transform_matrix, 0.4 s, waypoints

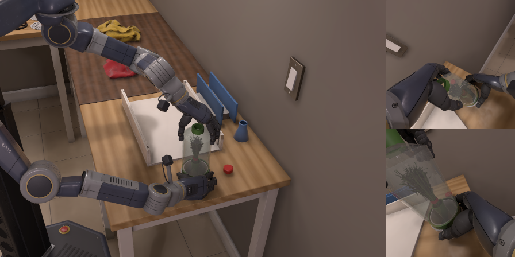R 566 174 40, -35 80 -49, 91 40 0, 91, tips 15 -4 125, 21 103 125, 4 101 126, -12 98 122, -27 96 107. L 564 175 192, -1 1 -100, -96 -28 0, 80, tips 17 -2 125, 21 -95 125, 4 -98 125, -13 -95 121, -27 -91 108. Base. Camera 887 -700 939, -29 74 -61, 92 39 4
right matrix: -0.201 0.915 -0.351 0.566 0.450 0.404 0.796 0.174 0.870 0.002 -0.493 0.040; gripper: 0.091; thumb: 0.015 -0.004 0.125; index: 0.021 0.103 0.125; middle: 0.004 0.101 0.126; ring: -0.012 0.098 0.122; little: -0.027 0.096 0.107
left matrix: 0.276 -0.961 -0.005 0.564 -0.961 -0.276 0.013 0.175 -0.014 0.002 -1.000 0.192; gripper: 0.080; thumb: 0.017 -0.002 0.125; index: 0.021 -0.095 0.125; middle: 0.004 -0.098 0.125; ring: -0.013 -0.095 0.121; little: -0.027 -0.091 0.108
base: 0.000 0.000 0.000

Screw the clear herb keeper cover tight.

right matrix: -0.202 0.914 -0.353 0.566 0.452 0.406 0.794 0.174 0.869 0.001 -0.495 0.039; gripper: 0.076; thumb: 0.015 0.049 0.119; index: 0.022 0.083 0.129; middle: 0.004 0.079 0.125; ring: -0.012 0.089 0.123; little: -0.028 0.097 0.106
left matrix: -0.492 -0.871 0.006 0.557 -0.871 0.492 0.006 0.178 -0.008 -0.002 -1.000 0.191; gripper: 0.065; thumb: 0.018 -0.055 0.113; index: 0.020 -0.065 0.123; middle: 0.004 -0.080 0.124; ring: -0.012 -0.086 0.122; little: -0.028 -0.092 0.108
